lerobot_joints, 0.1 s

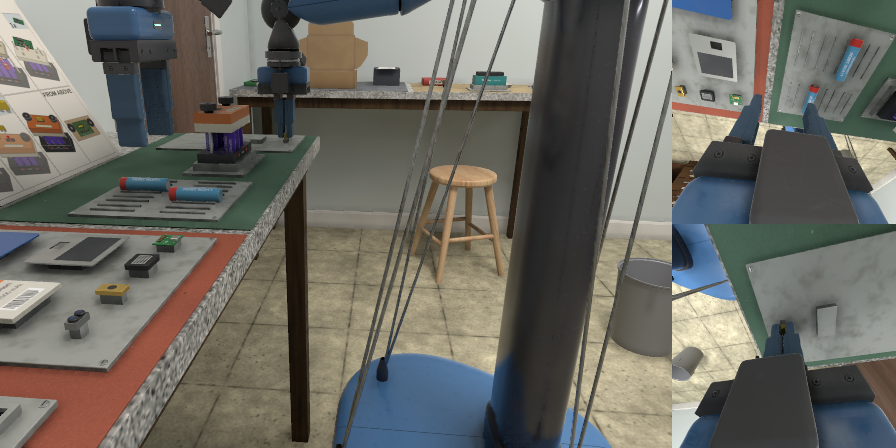R joints -6 -10 91 0 -82 -85, 363 -188 827, -1 0 -100, 100 1 -1, 4. L joints 9 -1 97 0 -96 -9, 423 273 906, 0 0 -100, 1 -100 0, 58. Torso joints 832. Base. Camera 156 806 1001, 10 -93 -35, -99 -11 0
{"right_j1.pos": -5.8, "right_j2.pos": -9.5, "right_j3.pos": 91.4, "right_j4.pos": -0.2, "right_j5.pos": -82.2, "right_j6.pos": -85.1, "right_grip.pos": 4, "left_j1.pos": 9.5, "left_j2.pos": -1.3, "left_j3.pos": 97.3, "left_j4.pos": 0.0, "left_j5.pos": -96.2, "left_j6.pos": -8.7, "left_grip.pos": 62, "t1.pos": 832.1, "forward.pos": 0.0, "left.pos": 0.0, "turn_left.pos": 0.0}

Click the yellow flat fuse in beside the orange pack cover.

{"right_j1.pos": -5.8, "right_j2.pos": -9.8, "right_j3.pos": 92.8, "right_j4.pos": -0.2, "right_j5.pos": -83.4, "right_j6.pos": -85.1, "right_grip.pos": 0, "left_j1.pos": 9.5, "left_j2.pos": -1.3, "left_j3.pos": 97.3, "left_j4.pos": 0.0, "left_j5.pos": -96.2, "left_j6.pos": -8.7, "left_grip.pos": 62, "t1.pos": 832.2, "forward.pos": 0.0, "left.pos": 0.0, "turn_left.pos": 0.0}
